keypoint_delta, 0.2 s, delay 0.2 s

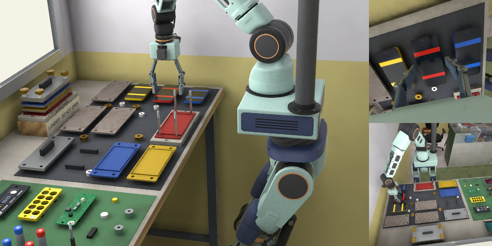R -97 740 1946, 0 100 0, 97 0 -26, 88. Base. Camera 776, -2 41 91, 100 5 0

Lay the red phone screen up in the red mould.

R500500500523499494478500506 B500500500
